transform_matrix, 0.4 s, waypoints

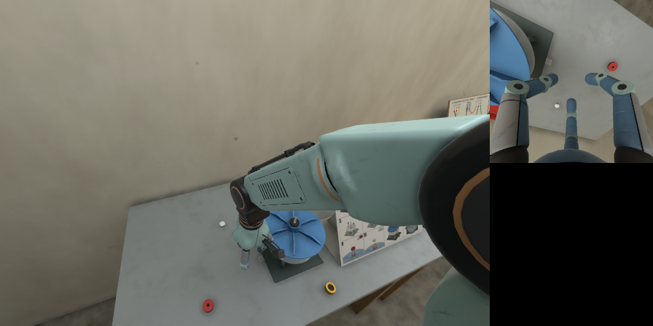R 337 153 180, 1 1 -100, -13 99 1, 49, tips 0 -32 147, 28 17 147, -28 16 147. Base. Camera 58 199 721, 79 -9 -61, -12 -99 0
matrix: -0.992 -0.129 0.007 0.337 -0.129 0.992 0.012 0.153 -0.008 0.011 -1.000 0.180; gripper: 0.049; thumb: 0.000 -0.032 0.147; index: 0.028 0.017 0.147; middle: -0.028 0.016 0.147
base: 0.000 0.000 0.000

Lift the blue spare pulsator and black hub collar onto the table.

matrix: -0.976 0.217 0.009 0.405 0.217 0.976 -0.008 0.020 -0.010 -0.006 -1.000 0.238; thumb: 0.000 -0.033 0.147; index: 0.029 0.017 0.147
